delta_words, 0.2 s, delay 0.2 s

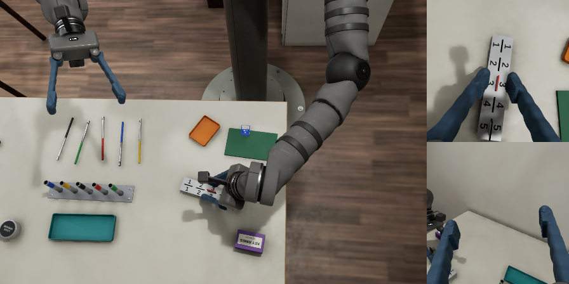R -339 675 376, 30 7 -95, -88 -37 -31, 124. L -122 990 266, -52 83 18, 32 -1 95, 26. Camera 1031, -11 92 37, 99 12 0

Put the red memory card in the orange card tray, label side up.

R right 0 L right 0 tipaway 0 close 25
